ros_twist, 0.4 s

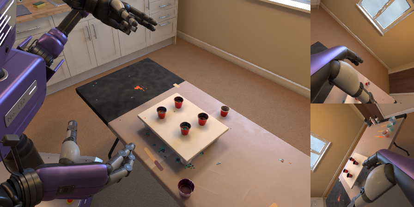R 648 -251 1059, -1 96 -26, 91 -10 -41, 168, tips 26 -18 216, 37 182 218, 7 183 219, -22 184 213, -49 181 180. L 716 336 1202, 84 -45 -30, -33 -86 39, 168, tips 26 17 216, 41 -177 220, 11 -180 219, -17 -70 116, -37 -68 106. Camera 869 -696 1617, -7 75 -66, 100 9 -1

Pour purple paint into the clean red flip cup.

right_twist: {linear: {x: 0.001, y: -0.001, z: -0.001}, angular: {x: 0.00, y: 0.00, z: 0.00}}
right_gripper: {position: 0.168}
right_thumb: {thumb_x: 0.000, thumb_y: 0.000, thumb_z: 0.000}
right_index: {index_x: 0.000, index_y: 0.000, index_z: 0.000}
right_middle: {middle_x: 0.000, middle_y: 0.000, middle_z: 0.000}
right_ring: {ring_x: 0.000, ring_y: 0.000, ring_z: 0.000}
right_little: {little_x: 0.000, little_y: 0.000, little_z: 0.000}
left_twist: {linear: {x: 0.067, y: -0.147, z: -0.087}, angular: {x: 0.25, y: -0.03, z: -0.47}}
left_gripper: {position: 0.137}
left_thumb: {thumb_x: 0.000, thumb_y: -0.017, thumb_z: -0.002}
left_index: {index_x: 0.000, index_y: 0.034, index_z: 0.001}
left_middle: {middle_x: 0.000, middle_y: 0.037, middle_z: 0.000}
left_ring: {ring_x: 0.000, ring_y: 0.000, ring_z: 0.000}
left_little: {little_x: 0.000, little_y: 0.000, little_z: 0.000}
